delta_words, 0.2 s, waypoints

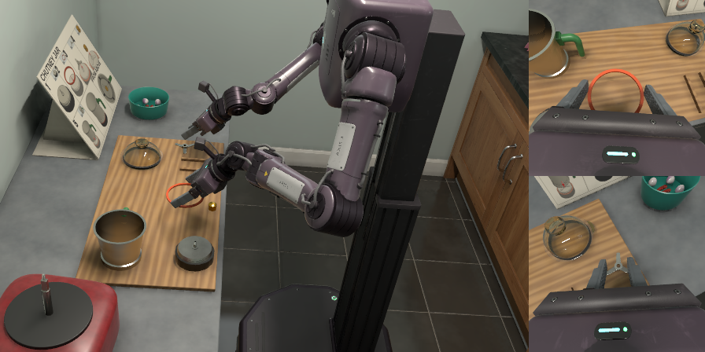R -118 1073 1622, -64 73 26, 38 0 93, 34. L -102 1037 1293, -67 72 18, 26 0 97, 96. Base. Camera 1148, 6 60 80, 99 -10 0

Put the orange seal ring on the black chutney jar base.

R right 0 L right 21 down 1 near 49 tipaway 0 close 5
